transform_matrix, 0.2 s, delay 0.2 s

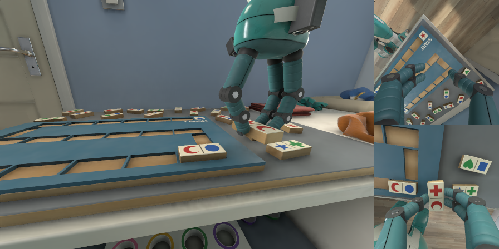R 364 -73 75, -1 -1 -100, 42 -91 0, 25, tips 0 -22 145, 12 20 146, -12 20 147. L 338 394 218, -1 0 -100, 57 82 0, 44, tips 0 31 145, 12 -30 146, -12 -30 146. Base. Head 6 17. Camera 180 9 126, 95 10 -30, 10 -99 0
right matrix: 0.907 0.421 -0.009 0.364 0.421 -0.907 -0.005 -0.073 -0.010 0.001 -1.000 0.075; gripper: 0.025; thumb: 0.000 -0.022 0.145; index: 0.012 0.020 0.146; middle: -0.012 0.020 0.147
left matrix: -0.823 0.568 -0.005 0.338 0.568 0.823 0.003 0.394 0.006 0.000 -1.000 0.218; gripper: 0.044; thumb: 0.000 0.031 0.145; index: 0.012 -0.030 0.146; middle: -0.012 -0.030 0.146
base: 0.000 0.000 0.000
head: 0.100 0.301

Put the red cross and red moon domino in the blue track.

right matrix: 0.441 0.898 -0.004 0.347 0.898 -0.441 -0.004 -0.003 -0.005 -0.002 -1.000 0.075; gripper: 0.010; thumb: 0.000 -0.011 0.142; index: 0.012 0.013 0.144; middle: -0.012 0.012 0.144
left matrix: -0.823 0.569 -0.005 0.338 0.569 0.823 0.002 0.395 0.005 -0.001 -1.000 0.218
head: 0.098 0.301
